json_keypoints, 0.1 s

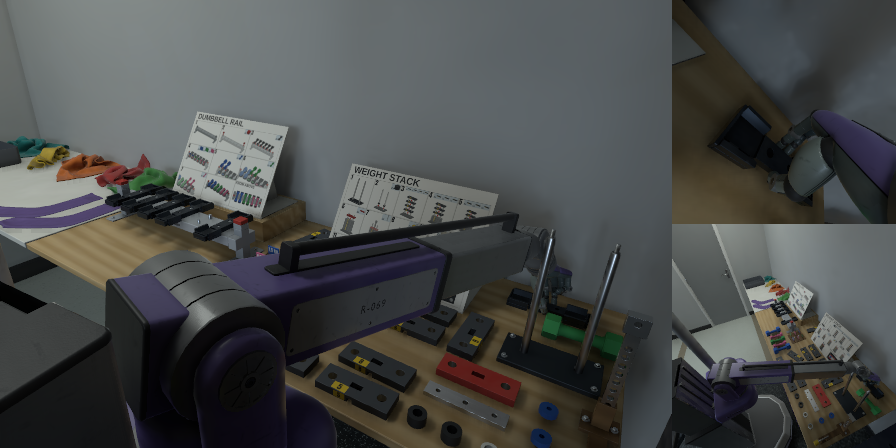R 851 -321 19, -6 -27 -96, 98 -22 0, 32, tips 15 23 122, 24 68 123, 7 71 123, -9 31 79, -18 32 70. Base. Camera -194 -274 630, 81 42 -41, 47 -88 2
{"arm": {"points": [858.0, -287.8, 134.0, 825.9, -315.1, 18.7, 876.3, -326.4, 18.9], "thumb": [14.7, 22.8, 122.5], "index": [24.0, 68.3, 123.3], "middle": [6.6, 70.7, 123.2], "ring": [-8.6, 31.5, 78.5], "little": [-18.1, 32.0, 70.2]}, "base": [0.0, 0.0, 0.000]}

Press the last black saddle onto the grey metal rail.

{"arm": {"points": [858.1, -287.9, 133.7, 834.2, -317.0, 18.4, 868.1, -324.6, 18.6], "thumb": [16.7, 43.8, 115.5], "index": [22.0, 58.3, 121.3], "middle": [5.6, 59.7, 119.2], "ring": [-8.6, 30.4, 74.6], "little": [-17.1, 31.0, 66.2]}, "base": [0.0, -0.2, 0.000]}
